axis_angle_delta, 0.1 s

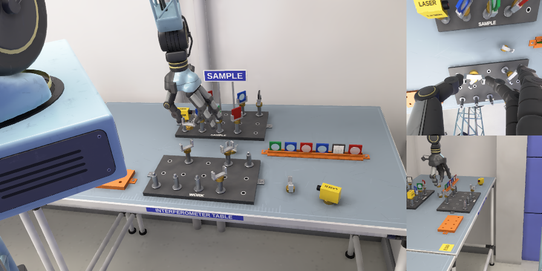R 501 559 163, 3 -3 -100, 67 -74 4, 42, tips 0 -34 175, 30 100 175, 0 32 177, -30 99 175. Base. Camera 131 -454 737, 33 79 -52, 90 -43 -10

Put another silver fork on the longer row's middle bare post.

position: -2.2 -2.5 0.9; rotation: -0.05 0.04 1.00 9.8; gripper: 2.8; thumb: 0.0 1.3 -0.4; index: 0.0 0.0 0.0; middle: 0.0 -2.0 -0.6; ring: 0.0 0.0 0.0
base: 0.0 0.0 0.0
